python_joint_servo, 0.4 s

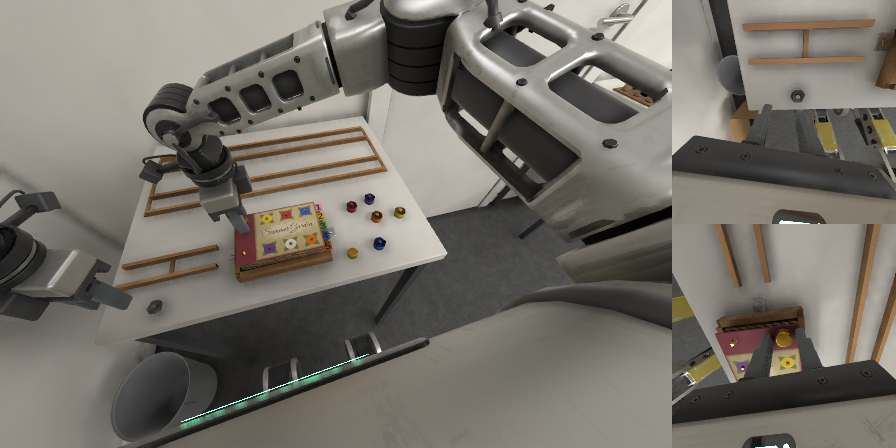R joints 99 -4 -109 79 -77 73 166, 416 82 846, 0 0 -100, 100 6 0, 33. L joints 89 78 -94 135 86 -86 40, 304 280 864, 0 0 -100, -29 -96 0, 34. Torso joints 343. Base. Head -17 55. Camera 109 -21 1205, 55 -17 -82, -29 -96 0
right.servo_j([1.724, -0.063, -1.904, 1.374, -1.347, 1.272, 2.889])
right.gripper.move(0.033)
left.servo_j([1.545, 1.362, -1.645, 2.355, 1.497, -1.507, 0.704])
left.gripper.move(0.034)
torso.move(0.343)
base.move(0.000, 0.000, 0.000)
head.move(-0.297, 0.960)

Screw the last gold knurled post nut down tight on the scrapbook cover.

right.servo_j([1.755, -0.032, -1.881, 1.420, -1.335, 1.294, 2.844])
